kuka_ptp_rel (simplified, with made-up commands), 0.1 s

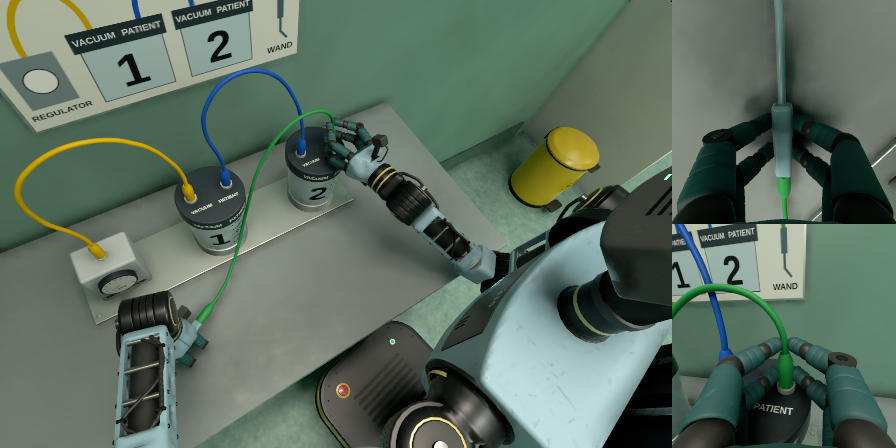R joints 0 -3 -29 122 -47 -42 127, 551 -78 220, 100 1 0, 1 -100 -3, 2, tips 18 -8 131, 19 10 131, -19 14 131, -19 -11 130. L joints 84 75 -103 99 85 -72 -136, 440 395 16, 1 0 -100, 95 32 1, 12, tips 18 12 129, 19 -16 130, -19 -15 130, -19 13 130. Torso joints 641. Base. Camera 199 344 831, 27 -40 -88, -67 -73 13

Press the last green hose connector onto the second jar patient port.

R: PTP_REL {A1 0.18, A2 -0.06, A3 -0.06, A4 0.24, A5 0.26, A6 -0.34, A7 -0.37}
R: GRIP(0.0)
L: PTP_REL {A1 0.01, A2 0.06, A3 0.00, A4 0.06, A5 -0.01, A6 0.00, A7 0.00}
L: GRIP(0.0)
